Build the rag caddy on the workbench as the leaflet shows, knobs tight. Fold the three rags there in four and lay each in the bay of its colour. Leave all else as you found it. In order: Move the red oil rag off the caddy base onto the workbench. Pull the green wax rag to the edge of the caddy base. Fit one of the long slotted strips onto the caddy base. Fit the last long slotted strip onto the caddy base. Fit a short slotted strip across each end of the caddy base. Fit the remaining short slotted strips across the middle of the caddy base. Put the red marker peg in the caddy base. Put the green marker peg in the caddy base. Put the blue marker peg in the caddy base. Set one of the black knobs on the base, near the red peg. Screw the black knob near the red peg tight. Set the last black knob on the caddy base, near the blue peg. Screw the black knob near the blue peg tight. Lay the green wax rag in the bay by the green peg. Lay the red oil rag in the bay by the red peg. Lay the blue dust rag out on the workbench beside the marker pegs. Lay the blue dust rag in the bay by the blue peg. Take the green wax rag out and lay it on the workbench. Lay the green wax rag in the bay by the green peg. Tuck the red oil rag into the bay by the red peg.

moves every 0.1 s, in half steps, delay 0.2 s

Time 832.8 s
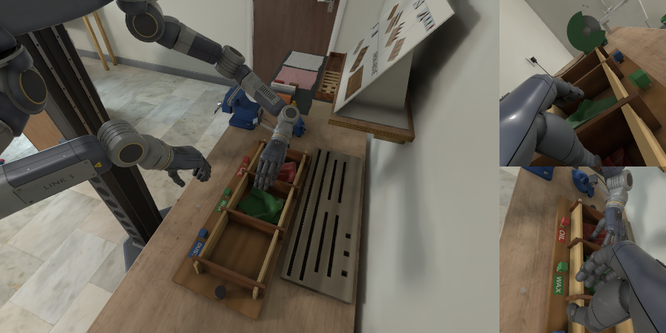C548 R460626355500600500569500572030t515524624i521569625m504570625r487570622l472572609e390572279 L512661384482588456533547582096t515510624i521398626m504396625r487395622l472397603e481601474

hold
hold
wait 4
L497484503r500501500
L499468504t500498501r500503500l500502501
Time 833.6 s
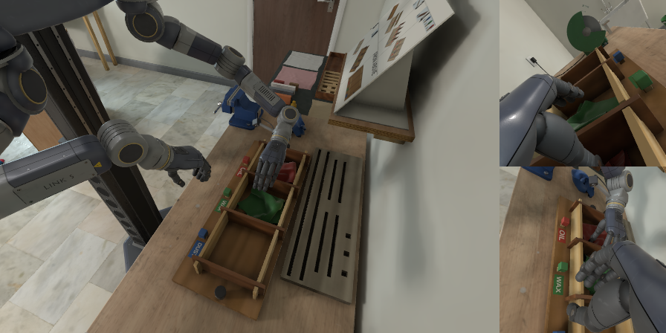C548 R460626355500600500569500572030t515524624i521569625m504570625r487570622l472572609e390572279 L512661383482588456533547582096t515510624i521398626m504396625r487395622l472397603e481601474

L500450508503498500500t500494502i499500500m500501500r500506500l500504502e510474522
L501440511504498498500t500497501i500501500m500503500r500502500l500502501e510466528
L498444517511498497500t500497501i500499500m500501500r500502500l500502501e510460531
L498452523518496495500t500491502i500503501m500502500r500502500e512452532
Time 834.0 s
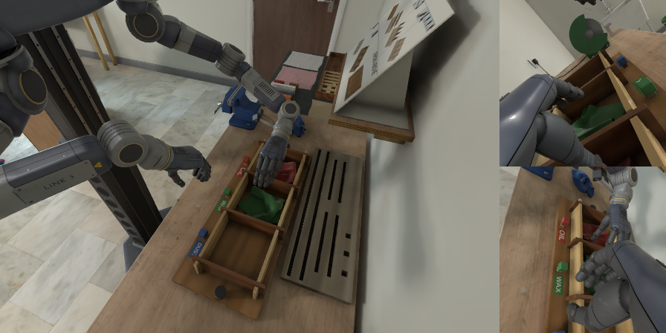C548 R460626355500600500569500572030t515524624i521569625m504570625r487570622l472572609e390572279 L513653384483589457533546583094t515506625i521398626m504396625r487400622l472400605e482597479

L500462527524494492500t500498500i500504500m500505500r500503500e512446532
L499468528524494492500t500500499r500504500e511444526
L499470528524494492500i500502499m500505500r500504500
L499470528526494491500t500499499i500503499m500505500r500504500l500504502
